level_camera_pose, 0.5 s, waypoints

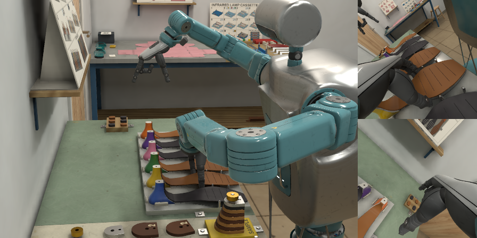R -92 395 1591, 0 100 0, -99 0 -12, 72, tips 15 -12 123, 15 106 124, 6 43 75. L 65 571 1180, 13 99 2, 14 1 -99, 68, tips 15 -2 125, 24 -87 125, 7 -83 126. Base. Camera 602, 1 32 95, 100 -2 0
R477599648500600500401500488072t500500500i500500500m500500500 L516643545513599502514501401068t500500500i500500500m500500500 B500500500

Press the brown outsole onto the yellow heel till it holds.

R459610652500600500406500467043t500520495i500477491 L516643545513599503514501401072t500502500i500497500m500497500
